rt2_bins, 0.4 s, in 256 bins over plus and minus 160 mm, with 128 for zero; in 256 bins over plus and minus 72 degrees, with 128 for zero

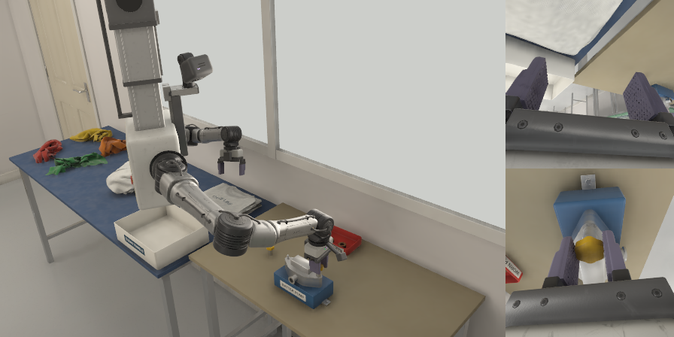R 475 -481 143, 0 0 -100, -82 -58 0, 31. L 326 221 190, -13 -32 -94, 79 -61 9, 94. Base. Camera -3 -1705 1173, 19 87 -45, 97 -25 -6

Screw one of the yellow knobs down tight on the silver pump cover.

0 128 128 128 128 128 37 199 128 128 128 128 128 128 0 128 128 128
